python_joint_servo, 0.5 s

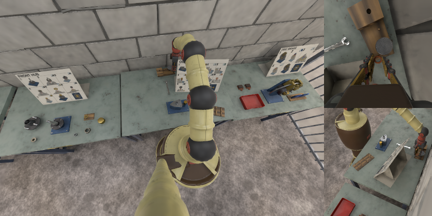R joints 2 55 16 54 0 53 -77, 805 -33 66, 0 0 -100, 97 -26 0, 26. Torso joints 321. Base. Camera 40 184 937, 37 -5 -93, -12 -99 0
arm.servo_j([0.043, 0.968, 0.284, 0.950, -0.004, 0.931, -1.347])
arm.gripper.move(0.026)
torso.move(0.321)
base.move(0.000, 0.000, 0.000)

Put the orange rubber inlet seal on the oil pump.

arm.servo_j([-0.065, 0.909, 0.263, 0.965, -0.004, 1.004, -1.307])
arm.gripper.move(0.017)
